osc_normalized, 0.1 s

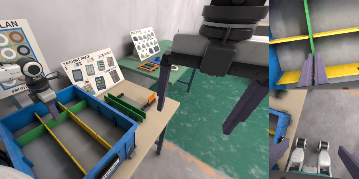R 371 15 1088, 0 0 -100, 0 -100 0, 128. L 323 556 846, 0 0 -100, -17 -98 0, 4. Base. Camera 147 40 1291, 72 38 -58, 47 -89 0

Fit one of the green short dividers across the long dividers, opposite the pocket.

[0.000, 0.000, 0.000, 0.000, 0.000, 0.000, -1.00, 0.000, 0.000, 0.000, 0.000, 0.000, 0.000, 0.63, 0.000, 0.000, 0.000]
